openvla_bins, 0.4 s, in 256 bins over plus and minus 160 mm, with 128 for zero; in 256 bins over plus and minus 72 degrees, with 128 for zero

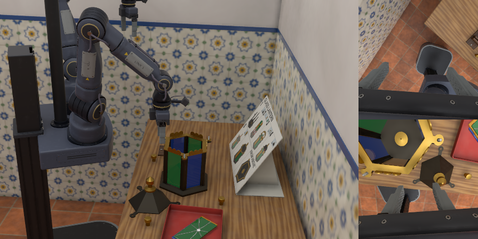R -68 65 1733, -3 91 42, 14 42 -90, 54. L -244 -428 2221, -4 91 42, 51 38 -77, 110. Camera 1040, 4 -90 -43

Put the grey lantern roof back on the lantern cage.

103 190 95 128 144 135 138 128 128 128 128 128 128 255
